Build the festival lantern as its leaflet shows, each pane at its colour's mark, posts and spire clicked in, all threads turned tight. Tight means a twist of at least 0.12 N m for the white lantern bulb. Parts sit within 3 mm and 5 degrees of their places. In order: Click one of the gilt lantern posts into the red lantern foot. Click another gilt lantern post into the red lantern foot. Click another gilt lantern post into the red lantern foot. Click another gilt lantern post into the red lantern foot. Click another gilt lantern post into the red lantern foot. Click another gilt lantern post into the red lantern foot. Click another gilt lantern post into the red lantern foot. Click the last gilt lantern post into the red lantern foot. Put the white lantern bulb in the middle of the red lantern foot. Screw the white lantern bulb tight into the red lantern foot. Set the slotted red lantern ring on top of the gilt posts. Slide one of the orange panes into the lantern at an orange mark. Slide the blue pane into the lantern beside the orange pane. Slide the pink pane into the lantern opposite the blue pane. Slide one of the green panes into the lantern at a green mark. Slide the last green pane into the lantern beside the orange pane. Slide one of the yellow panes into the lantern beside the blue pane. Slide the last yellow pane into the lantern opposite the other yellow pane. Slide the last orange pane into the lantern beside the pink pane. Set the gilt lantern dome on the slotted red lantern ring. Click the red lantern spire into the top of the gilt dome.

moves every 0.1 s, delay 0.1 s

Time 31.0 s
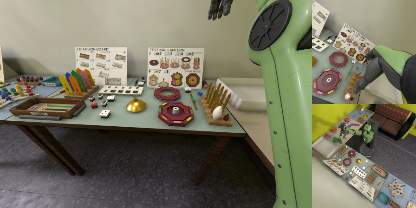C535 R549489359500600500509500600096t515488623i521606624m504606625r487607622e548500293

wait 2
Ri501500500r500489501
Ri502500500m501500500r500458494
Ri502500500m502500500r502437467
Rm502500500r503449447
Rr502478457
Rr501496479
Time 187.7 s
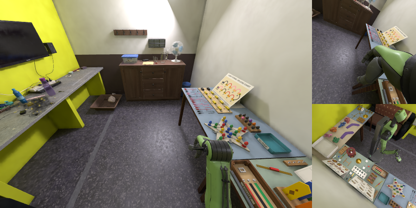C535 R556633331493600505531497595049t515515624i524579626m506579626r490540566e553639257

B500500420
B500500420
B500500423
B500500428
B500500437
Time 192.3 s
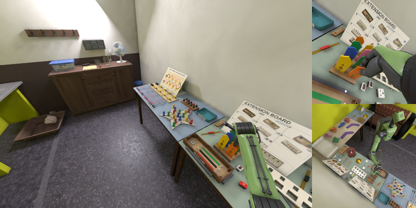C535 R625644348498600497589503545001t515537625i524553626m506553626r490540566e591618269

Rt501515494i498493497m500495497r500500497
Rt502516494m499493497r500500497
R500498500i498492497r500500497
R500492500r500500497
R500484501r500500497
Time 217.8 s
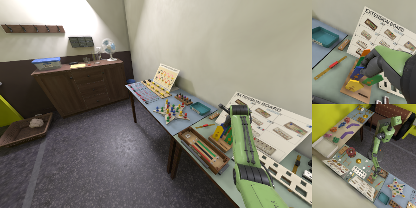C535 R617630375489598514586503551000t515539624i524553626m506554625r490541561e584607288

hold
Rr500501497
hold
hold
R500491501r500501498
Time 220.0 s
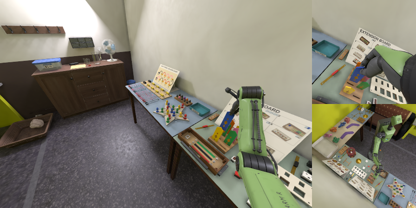C535 R617603375490598516585500552000t515539624i523553626m506554625r490543556e586597294

R500474500e500476501
R500478501e500478500
R500478500e500478500
R499481500e500480499
R499487500e500484498
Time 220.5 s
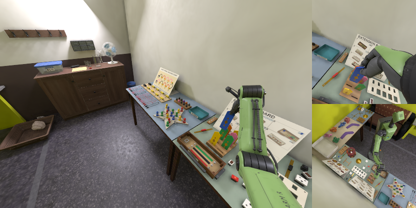C535 R617602375490598516585500552000t515539624i523553626m506554625r490543556e586597294

hold
R500500500
hold
hold
hold
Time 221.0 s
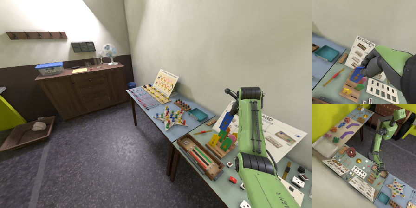C535 R616604375490598516585500552000t515539624i523553626m506554625r490543556e585598294

B500500504
B500500514
B500500530
R498500501 B500500547
B500500560
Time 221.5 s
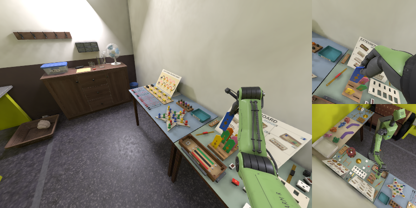C535 R616604375490598516585500552000t515539624i523553626m506554625r490543556e585598294

R498499501 B500500569
R499499500 B500500573
R499499500 B500500574
B500500570
B500500561
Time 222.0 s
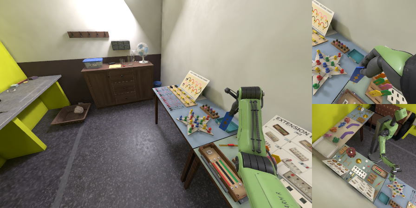C535 R616604375490598516585500552000t515539624i523553626m506554625r490543556e585598294

B500500548
R501500499 B500500533
R502500499 B500500516
R502499499
R501499499
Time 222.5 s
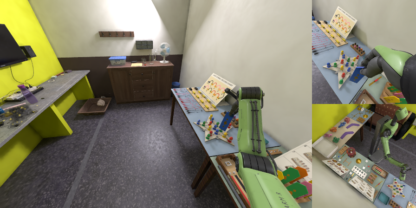C535 R616604375490598516585500552000t515539624i523553626m506554625r490543556e586598294

hold
hold
hold
R508492498500500498500
R518483494500501497500
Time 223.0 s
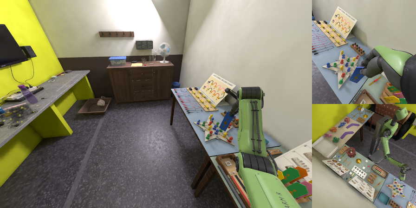C535 R617604375490598516585500552000t515539624i523553626m506554625r490543556e586598294

R530471490501501495500
R537463486501501493500
R543457481501502492500
R544456478500502492500
R543456475500502492500
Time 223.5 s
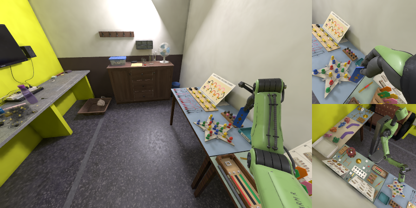C535 R632589369500599517586491551000t515539624i523553626m506554625r490543556e593589293

R542457473500503492500
R541458470500503492500
R540458467500503493500t501515494i498490496r500501500
R538459464500504493500
R536460462500504494500
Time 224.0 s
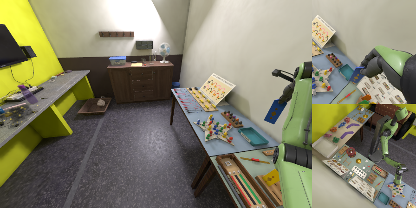C535 R654567355513598517586480547000t515539624i523553626m506554625r490543556e604577288

R535461460500504494500
R534463458500504494500
R533465455500504495500
R532466452499504495500
R530468450499505496500
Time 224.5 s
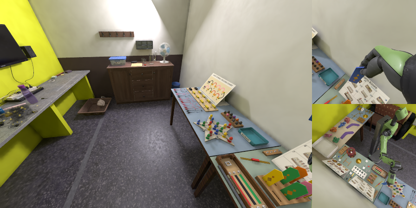C535 R673547335524596516587471541000t514539624i524552626m506554625r490544556e614565279

R528471448500505496500
R526473446500505496500
R525475444499505497500
R523477442499505497500
R522480441499505498500
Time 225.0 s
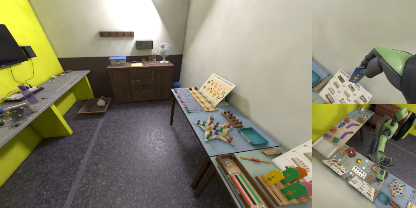C535 R688533308531594513588466534000t514539624i524552626m506554625r490544556e621556268

R520483440499505498500t503515495
R518485438500505499500
R516488437500505499500
R514492436500505500500
R512495436499505500500
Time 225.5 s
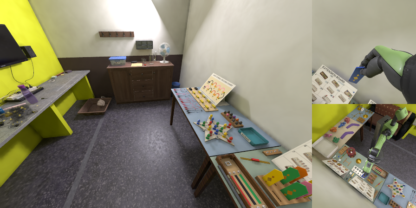C535 R699524276535593510589464526000t515539624i524552626m506554625r490544556e626550253

R511498434499504500500
R509502431499505501500
R507506427500505502500
R505511426500505502500
R502515427500504503500
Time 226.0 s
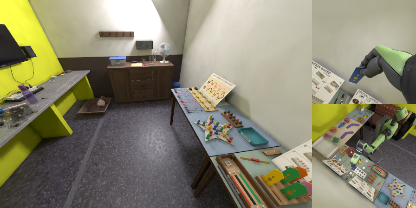C535 R705524241534594506592466519000t515539624i524552626m506554625r490544556e629548237

R500520428500504503500
R497523430501504503500
R495525437501504503500
R494526445501503504500
R493527450501503504500
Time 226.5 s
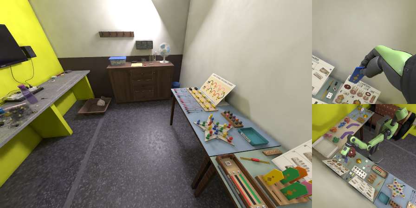C535 R705535205529595506595470512000t515539624i524552626m506554625r490544556e628551219

R491528452501502504500
R489530454501502504500
R488533455501502504500
R486538454501502505500
R484542454502501505500
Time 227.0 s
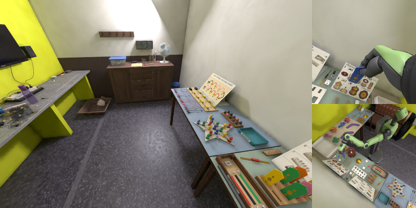C535 R700550181523597507597477508000t515539624i524552626m506554625r490544556e626558207

R482546456502501505500
R480548459503501505500
R478550462503501506500
R477551465503500506500
R475552469503500506500
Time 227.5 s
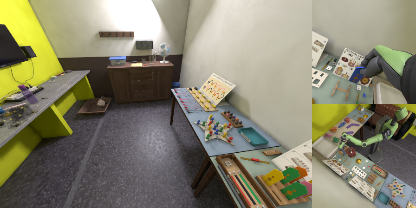C535 R691574159514598511599485506000t515539624i524552626m506554625r490544556e621568196

R476550474503499505500
R484533484
R494512494
hold
hold
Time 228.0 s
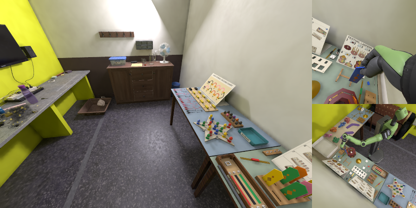C535 R682594148507599515599492506000t515539624i524552626m506554625r490544556e617577191

R500499500500500501500
R498503498
R490519493501500502500
R483536488503499503500
R483541488503499503500
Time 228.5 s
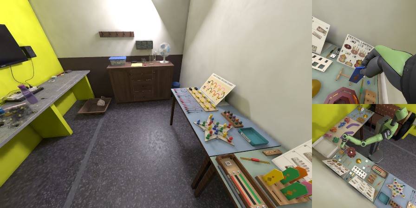C535 R680596147506599515600493506000t515539624i524552626m506554625r490544556e616578189

R488536492502498502500
R494527497
R498519500500498501500
R499510500
hold
